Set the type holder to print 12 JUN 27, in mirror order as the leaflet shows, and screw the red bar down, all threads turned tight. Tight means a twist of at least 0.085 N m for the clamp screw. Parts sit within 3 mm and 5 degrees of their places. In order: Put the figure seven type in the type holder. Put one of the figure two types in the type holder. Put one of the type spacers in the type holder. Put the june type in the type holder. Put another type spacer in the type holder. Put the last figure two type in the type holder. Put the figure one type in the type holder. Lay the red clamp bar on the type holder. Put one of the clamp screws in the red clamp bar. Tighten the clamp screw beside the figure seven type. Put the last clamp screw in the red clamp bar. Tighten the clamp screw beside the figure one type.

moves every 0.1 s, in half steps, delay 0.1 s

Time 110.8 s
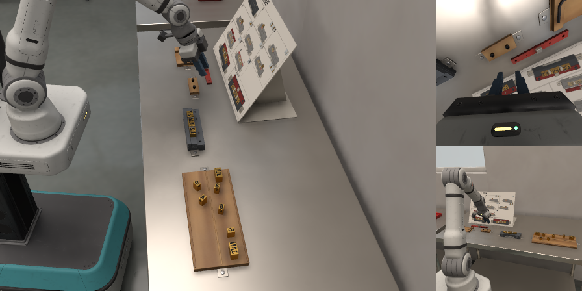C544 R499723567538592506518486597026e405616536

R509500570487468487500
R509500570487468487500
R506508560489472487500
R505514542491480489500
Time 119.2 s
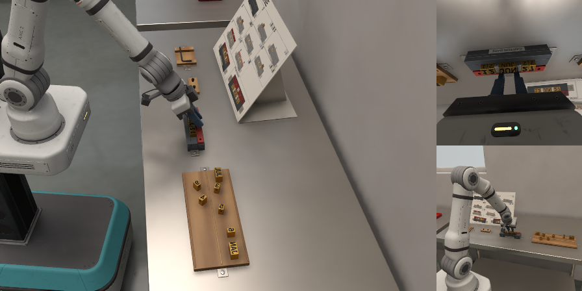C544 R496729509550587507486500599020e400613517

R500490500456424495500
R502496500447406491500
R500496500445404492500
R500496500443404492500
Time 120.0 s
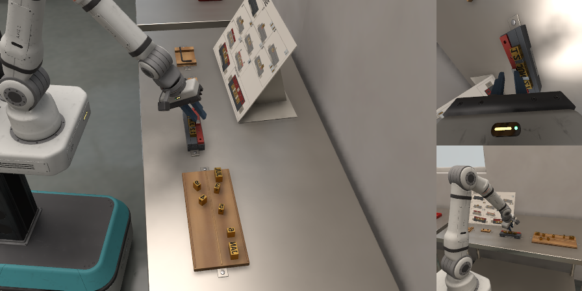C544 R496726509550587507413550498020e399613517

R497486520484472505500
R495488542491484513500
R492494563489482519500
R491500579487478521500
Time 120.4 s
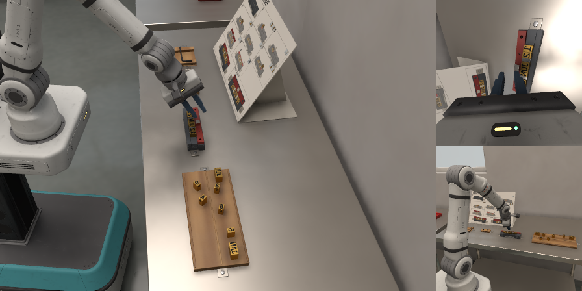C544 R495724514545589507415545472020e398612519

R490504587487476523500
R488504589488474525500
R490504589490472525500
R490504591492472525500
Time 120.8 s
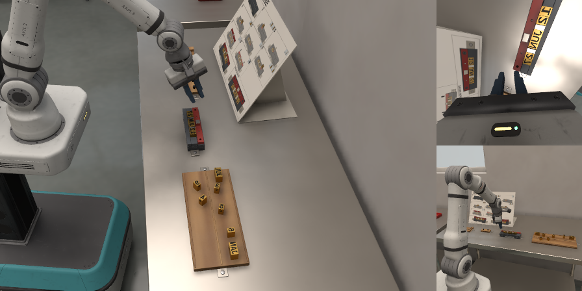C544 R493724532528596504416527453020e401613525

R488504589492472525500
R488508587494472524500
R491512579495474522500
R494518557497480518500
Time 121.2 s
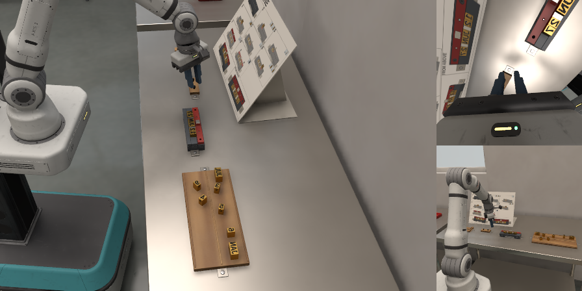C544 R491725551510599501424508435020e409617532

R494522532499486512500
R497518512500494506500
R500512504
hold
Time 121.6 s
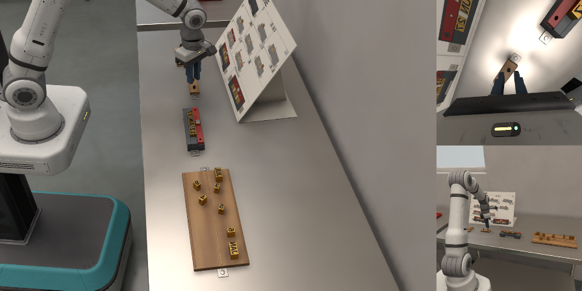C544 R489730559500600500431500427020e415620537

R500502500
hold
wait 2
R500506500
R500512498
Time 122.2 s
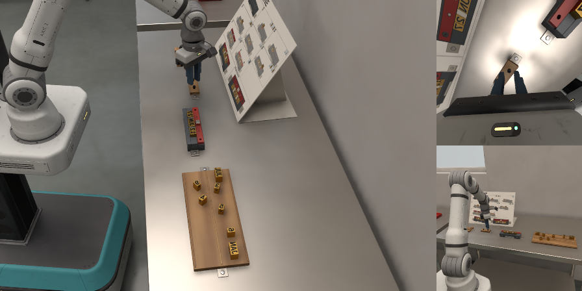C544 R490730560500600500431500427020e415620537

R502518498
R502520498
R500520500
R500514500
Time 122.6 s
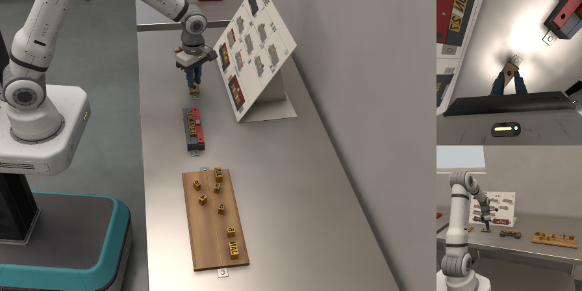C544 R490734559500600500431500427020e417621537

R498508500
R500504500
R500502500
hold
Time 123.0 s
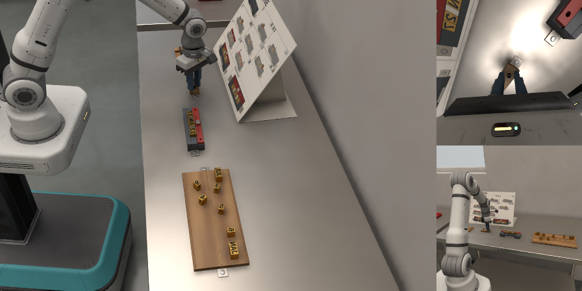C544 R490736559500600500431500428020e418622538

R500500500500500500480
hold
hold
hold
